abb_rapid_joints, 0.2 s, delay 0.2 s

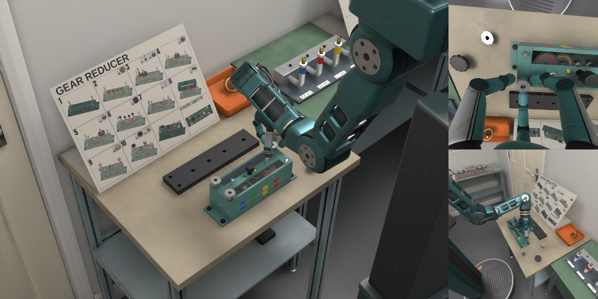R joints -4 13 87 -40 -112 -80, 435 -41 96, 0 0 -100, 31 95 0, 32, tips 0 -25 152, 20 12 151, -21 12 151. Torso joints 824. Base. Camera -499 666 1243, 61 -36 -71, -52 -85 -1
MoveAbsJ [-3.9,13.4,86.9,-39.8,-111.8,-79.8], vmax, fine, tool0;
g_MoveTo 31.5;
Set_thumb [0.0,-25.0,152.2];
Set_index [20.3,11.7,151.3];
Set_middle [-20.6,11.9,151.3];
Set_torso [823.9];
Set_base [0.0,0.0,0.0];

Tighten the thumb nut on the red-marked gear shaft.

MoveAbsJ [-4.0,13.4,87.2,-39.9,-111.6,-80.4], vmax, fine, tool0;
g_MoveTo 36.9;
Set_thumb [0.0,-27.2,152.7];
Set_index [23.3,13.2,152.5];
Set_middle [-22.5,12.7,152.2];
Set_base [-0.1,0.0,0.0];
